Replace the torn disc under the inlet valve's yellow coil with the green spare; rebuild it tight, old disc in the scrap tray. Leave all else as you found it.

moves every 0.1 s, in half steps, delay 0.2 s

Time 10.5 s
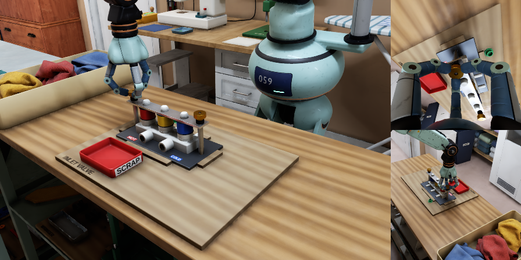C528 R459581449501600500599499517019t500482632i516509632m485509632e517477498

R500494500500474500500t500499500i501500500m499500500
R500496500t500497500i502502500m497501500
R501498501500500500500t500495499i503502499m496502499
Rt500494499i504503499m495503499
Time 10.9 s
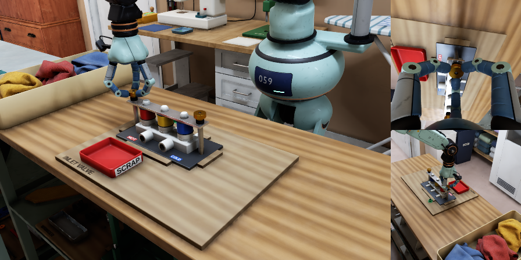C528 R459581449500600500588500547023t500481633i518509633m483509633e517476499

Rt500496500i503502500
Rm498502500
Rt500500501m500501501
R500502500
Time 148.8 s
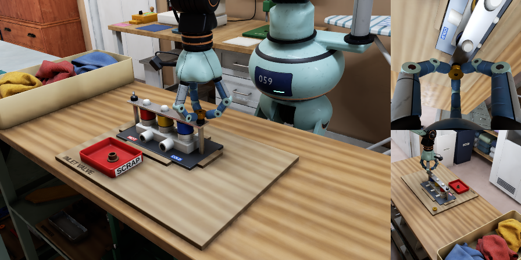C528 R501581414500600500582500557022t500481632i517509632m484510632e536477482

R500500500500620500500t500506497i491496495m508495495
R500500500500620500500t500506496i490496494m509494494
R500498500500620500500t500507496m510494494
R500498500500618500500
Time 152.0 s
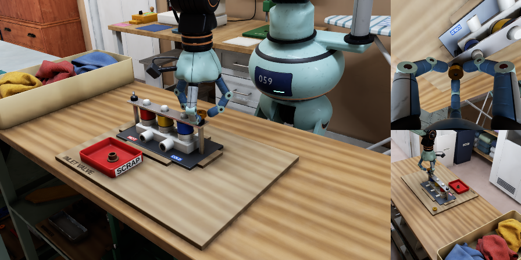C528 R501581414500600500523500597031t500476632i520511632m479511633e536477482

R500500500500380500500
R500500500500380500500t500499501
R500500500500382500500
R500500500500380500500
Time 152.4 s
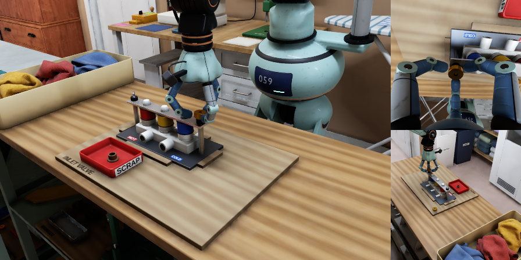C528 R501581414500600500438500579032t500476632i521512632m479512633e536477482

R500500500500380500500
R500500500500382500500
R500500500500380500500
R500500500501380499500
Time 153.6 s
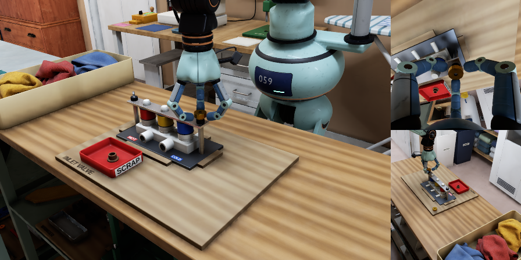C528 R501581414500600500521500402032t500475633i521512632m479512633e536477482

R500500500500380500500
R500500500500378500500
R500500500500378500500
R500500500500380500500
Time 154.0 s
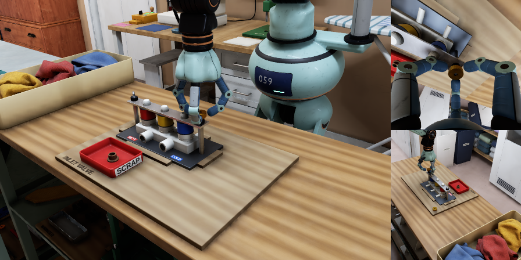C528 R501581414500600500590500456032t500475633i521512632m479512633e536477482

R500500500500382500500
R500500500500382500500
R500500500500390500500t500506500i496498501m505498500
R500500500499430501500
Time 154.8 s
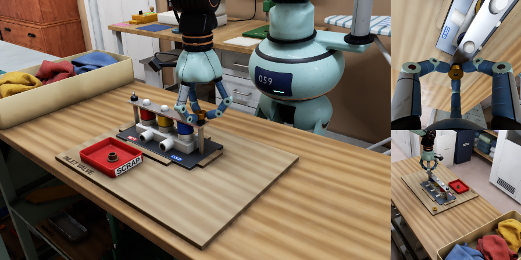C528 R501581414500600500565500576024t500480633i518510633m483510633e536477482

Rt500505495i491495493m509495493
R500500500500510500500t500507495i489494492m511494492
R499500499500550500500t500506496m510494493
R499498499500594500500t500506497i490495494
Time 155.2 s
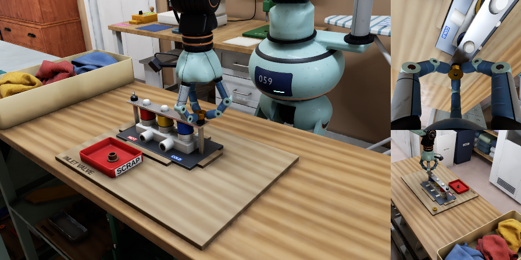C528 R501581415500600500567500574021t500481631i516509632m485509632e536477482

R499498499500614500500
R499498499500620500500
R500498500500620500500
R500498500500620500500
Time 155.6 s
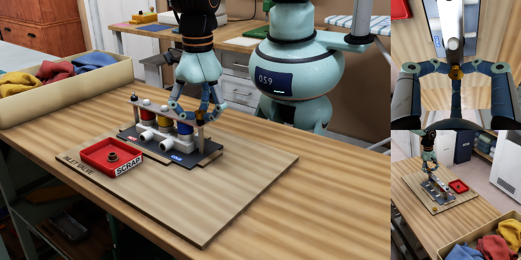C528 R501581414500600500600500505020t500482631i516509632m485510632e536477482

R499498501500620500500
R499498501500620500500
R500498500500620500500
R500498500500620500500
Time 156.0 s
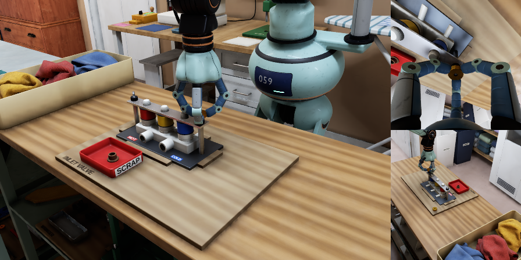C528 R501581414500600500567500425020t500482631i516509632m485510632e536477482

R499498501500620500500
R499498501500620500500
R500498500500620500500
R500498500500618500500i490494494m508493494
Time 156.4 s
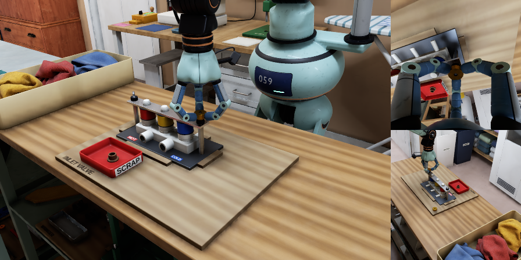C528 R501581414500600500494500400020t500482631i516509632m485510632e536477482

R500498500500620500500
R500498500500620500500
R500498500500622500500
R501500501499620501500
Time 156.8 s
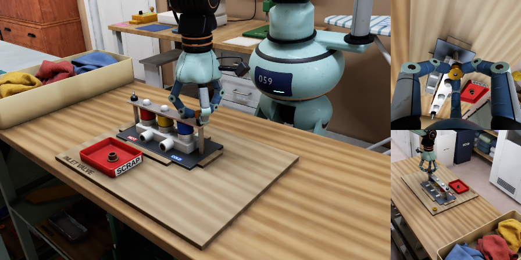C528 R501581414500600501413501451020t500481632i516509632m485509632e536478482

R501500501499620501500
R500498500500620500500
R500498500500620500500
R500498500500620500500
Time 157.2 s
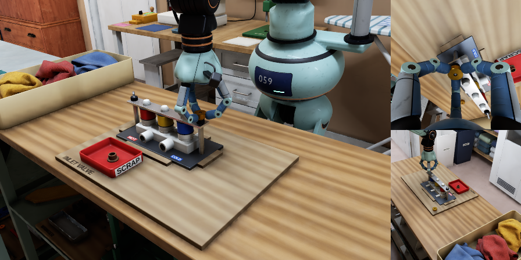C528 R501581414500600500407500538020t500481632i516509632m485509632e536477482

R501498499500620500500
R501500499500620500500
R501500499500620500500
R501498499500612500500t500504498i493496496m507494496
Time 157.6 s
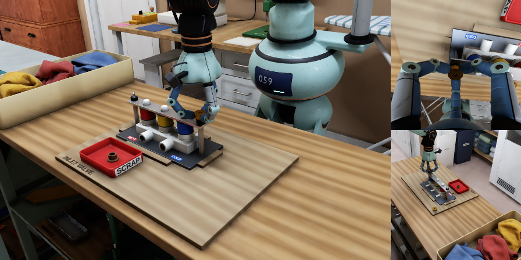C528 R501581415501600500461500592020t500481632i516509632m484509632e536477482

R499498499500572500500t500502500i497498499m502498499
R499500499500526500500t500499500i501500500m499500500
Rt500497500i503501500m497501500
R501500499501500501500t500495499i504502499m497502499
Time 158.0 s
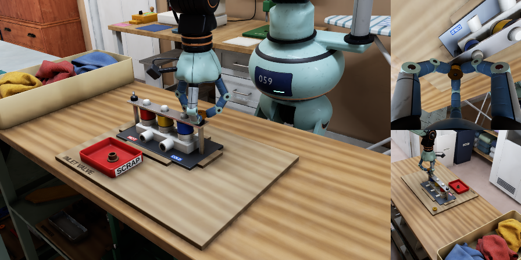C528 R501581415500600499526500597022t500481632i517509633m483510633e536477482

hold
R500500500500500500500t500498500
R499500501500492500500i501501500m498501500
R499500501500456500500t500500501
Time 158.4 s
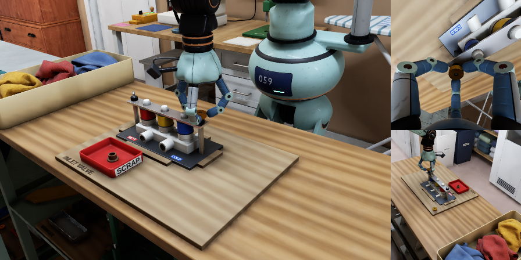C528 R501581414500600500526500597030t500476631i520511632m481511632e536477482

R500500500500416500500i501501501
R500500500500398500500m499500501
R500500500500396500500
R500500500500394500500
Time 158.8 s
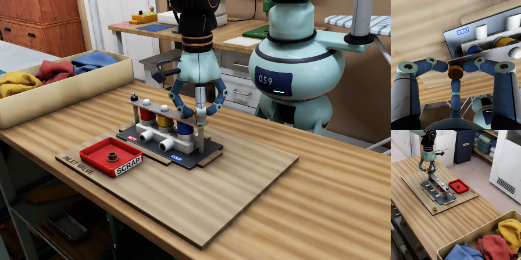C528 R501581414500600500475500597032t500476632i521512633m479512632e536477482

R500500500500394500500
R500500500500394500500t500499500
R500500500500394500500
R500500500500396500500
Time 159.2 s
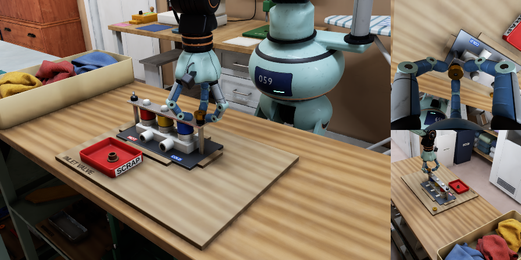C528 R501581414500600500413500550032t500476632i521512633m479512633e536477482

R500500500501394499500
R500500500501394499500
R500500500500394500500
R500500500500394500500
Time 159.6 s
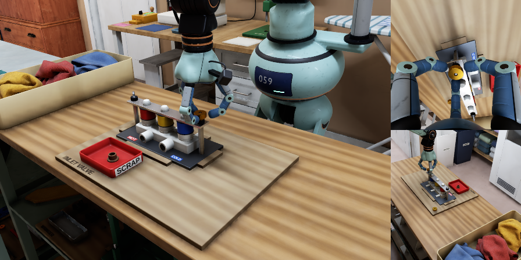C528 R501581414500600500404500474033t500475632i521512633m479512633e536477482

R500500500500396500500
R500500500500396500500
R500500500500402500500t500505500i495498500m505498500
R500500500500440500500
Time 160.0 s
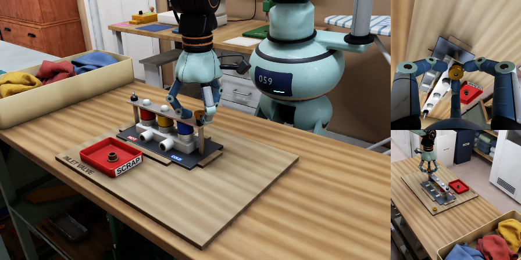C528 R501581414500600500451500413033t500475632i521512633m479512633e536477482

Rt500505500i495497500m505498500
Rt500503500i495497500m505497500
Rt500503500i500500499m500500499
Rt500501499i495497497m504497497
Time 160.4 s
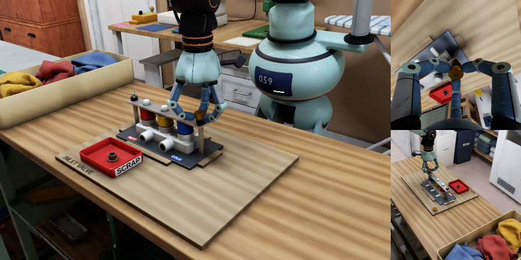C528 R501581414500600500476500403023t500481633i517510633m483510633e536477482

Rt500507495i488493491m512493491
R500500500500506500500t500512491i481488485m519489485
R500500500500542500500t500513490i480488483m520488483
R500498500500582500500t500511493i483490487m517490487
R500498500500602500500t500512492i482490486m517489487
R500498500500606500500t500513492i481489485m517488486
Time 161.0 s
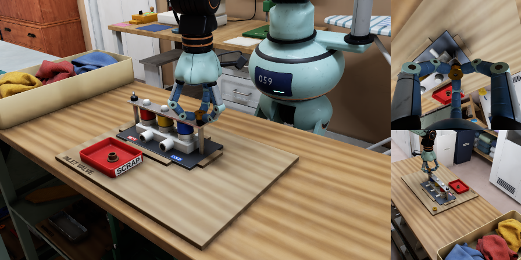C528 R501582414500600500463500407019t500482631i515509632m486509631e536477482

R500498500500604500500
R500498500500604500500
R501498501500604500500
R501498501500604500500
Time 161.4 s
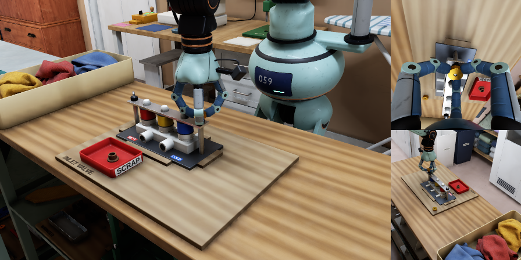C528 R501582414500600501405500468019t500482631i515509631m485509631e536478482

R500498500500604500500
R500498500499606501500
R501498499499604501500
R501498499500604500500
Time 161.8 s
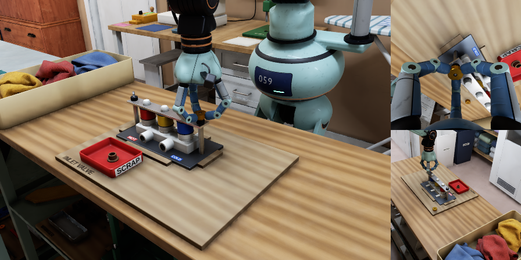C528 R501582415501600500407501535019t500482631i515509631m485509631e536478482

R501498499500604500500
R501498499500606500500
R501498499500606500500
R499498499500598500500
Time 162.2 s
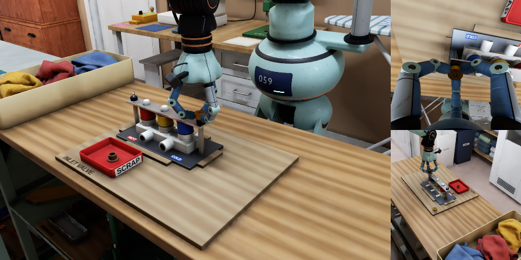C528 R501582415500600500468501595019t500482631i515509631m485509631e536477482

R499498499501562501500
R499498499501522501500
hold
hold
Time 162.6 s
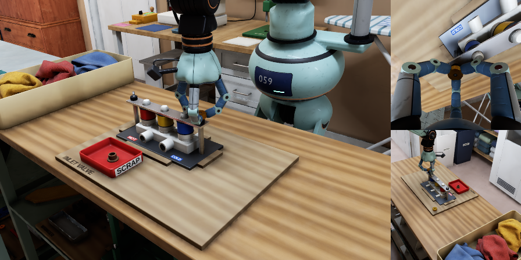C528 R501582415500600500524500597019t500482631i515509631m485509631e536477482

R499498499500498500500t500510493i486491490m514490490
Rt500504498i495497497m505496497
R499498499500498500500t500499500i501500500m499500500
Rt500497500i502501500m498501500
Rt500495499i503502499m497502499
Rt500494500i505503499m495503499
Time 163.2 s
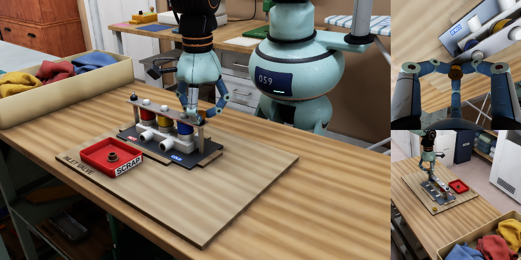C528 R501582415500600500524500597022t500481632i516510632m484510632e536477482

Rt500496501i506503500m494503500
Ri504502501m496502501
Rm499500501
Ri500500501
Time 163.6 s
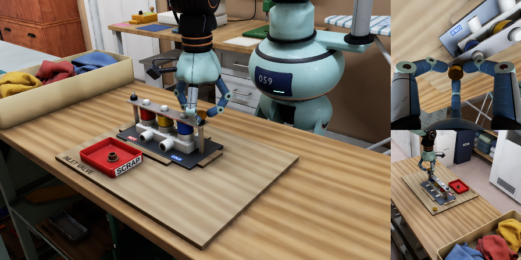C528 R501582414500600500524500597034t500475632i521513632m479513632e536477482

R500498500
hold
hold
R500498500
R500482500
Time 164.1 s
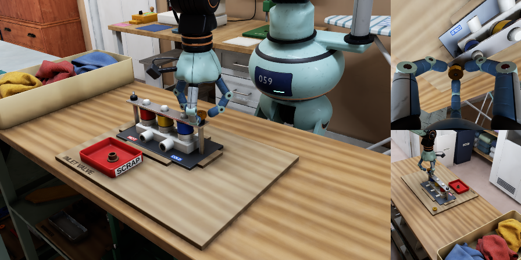C528 R501581414500600500524500597034t500475632i522513633m478513632e536477482

R499466504500498500500t500499500i501500500m499500500
R491464519500484500500
R482472538500466500500
R472488558500440500500
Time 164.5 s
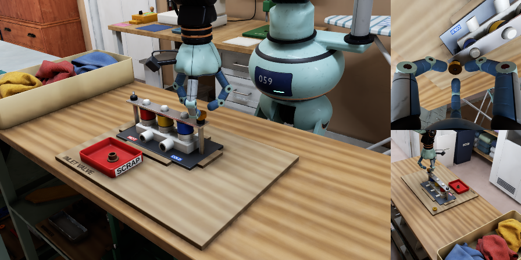C528 R500576416500600500519500598035t500474632i522513633m478512633e537474485

R464500573500420500500
R459510579501410499500
R459514581500404500500
R458518583500400500500
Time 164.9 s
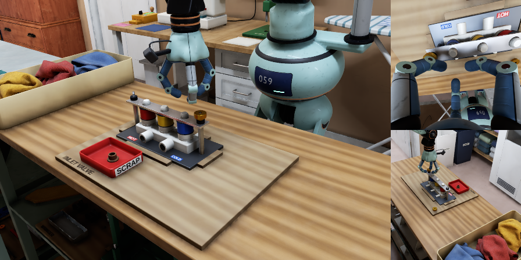C528 R493575431500600500465500594036t500474632i523513633m478512633e534468493

R459516581501400501500
R459518581501400501500
R459518581500398500500
R459518581501400499500
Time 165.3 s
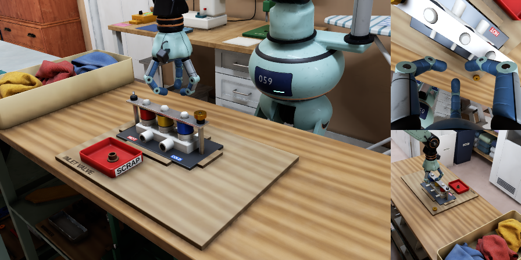C528 R485578446500600500415500553036t500474632i523513633m478512633e531465498

R459518581501400501500
R462528579501400501500
R464538570500402500500
R470550557500408500500
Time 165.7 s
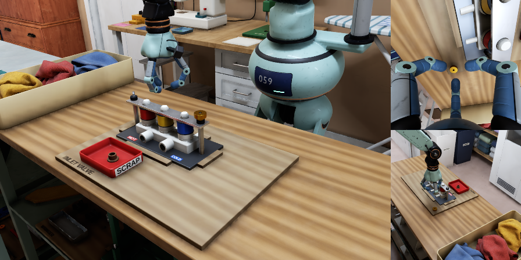C528 R475584466500600500404500473036t500474632i523513633m478512633e525463507

R479556541501420501500
R490550523501440501500
R496538510501462501500
R499520501
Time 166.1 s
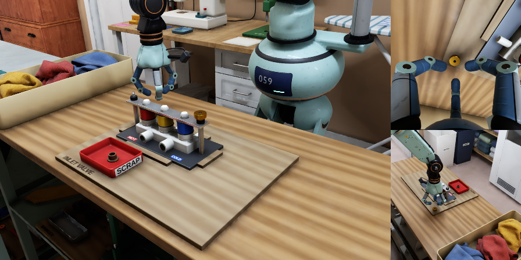C528 R470595475500600500435500424036t500474632i523513633m478512633e519468508

R500506500500496500500
hold
hold
R500516497
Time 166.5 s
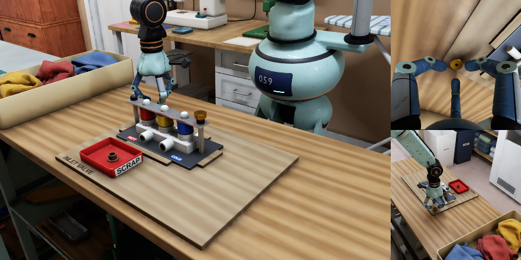C528 R470597475500600500441500419036t500474632i523513633m478512633e518469507

R500532497
R500536497
R500530500
R500516500
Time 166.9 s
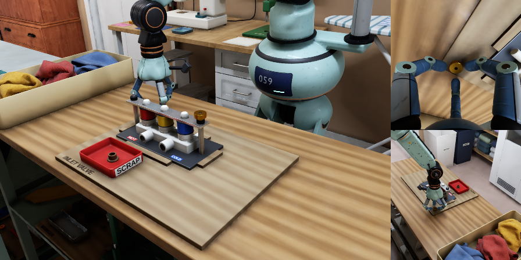C528 R470602475500600500441500419036t500474632i523513633m478512633e516471506

hold
hold
Rt500505500i495497500m504498500
hold
Rt500505500m504498500
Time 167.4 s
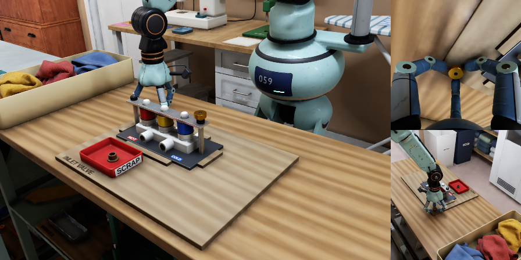C528 R470605475500600500441500419036t500474632i523513633m478512633e515474505

Rt500503500i495497499m505498500
Rt500503500i495497500m504498500
Rt500503500m504498500
Rt500500499i498499498m502499498
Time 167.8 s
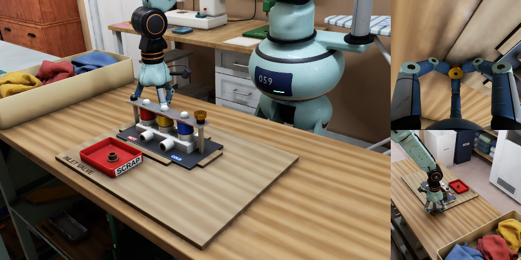C528 R470605475500600500441500419023t500480633i517509633m483510633e515474505

Rt500502497i494497495m506497495
Rt500506496i490495493m510494493
Rt500507496i489494493m510494493
Ri490495494
Rm510495494
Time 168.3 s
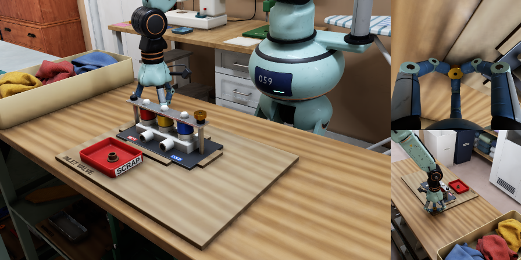C528 R470605475500600500441500419021t500480631i516508632m484509632e515474505

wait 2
R500488500500498500500
R500474500500492500500
R499464499500478500500
R498460496500460500500
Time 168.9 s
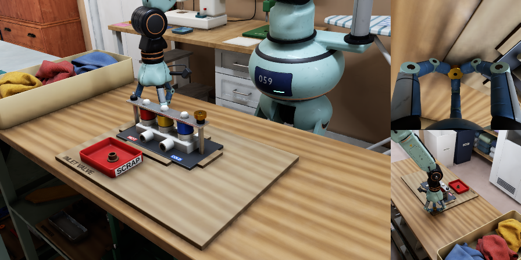C528 R470603475500600500442500418021t500481631i515508632m484509632e516472505

R498454490500438500500
R495452485500420500500
R492450479500410500500
R490452475500408500500
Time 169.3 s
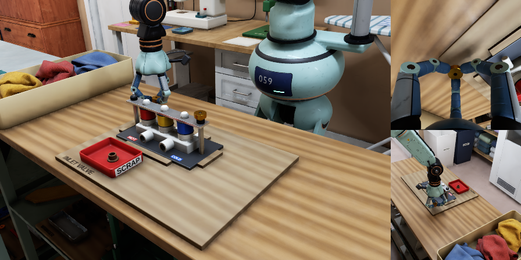C528 R469594473500600500476500403021t500481631i515508632m484509632e519467507

R488454468500406500500
R487460464500406500500
R484464461500406500500
R484468458500406500500
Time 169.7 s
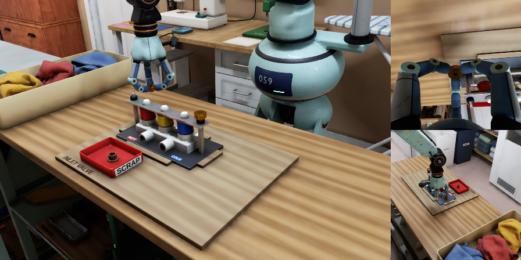C528 R467583467500600500543500410021t500481631i515508632m484509632e522466507

R483470456500408500500
R483472456500408500500
R484476458500406500500
R487482464500408500500
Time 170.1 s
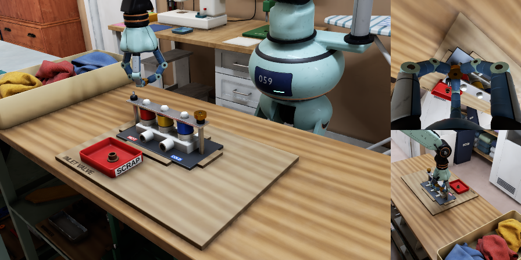C528 R464577459500600500587500451021t500481631i515508632m484509632e521467505

R488488468499416501500
R490492475499424501500
R493500483500446500500
R497506489500466500500
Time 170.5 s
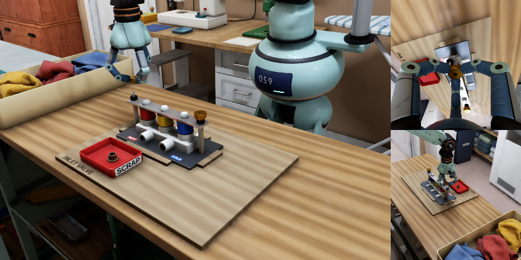C528 R461573451500600500597500523021t500481631i515508632m484509632e520472501

hold
R499502499499496501500
hold
hold
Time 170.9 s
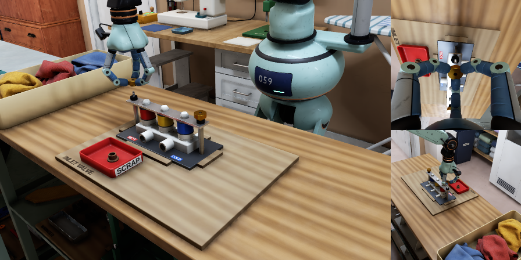C528 R460574449500600500590500544021t500481631i515508632m484509632e519473500

hold
R499504501
R499508504501500499500
R499512504
R499512501
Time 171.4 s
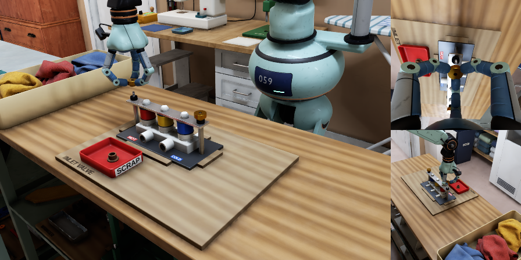C528 R460574449500600500590501544021t500481631i515508632m484509632e519473500

R500510500
R500510500
R500512500
R500512500
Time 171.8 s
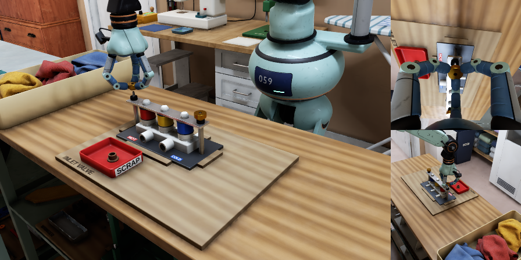C528 R460577449500600500590500544021t500481631i515508632m484509632e518475499

R500510500
R500510500
R500512500
hold
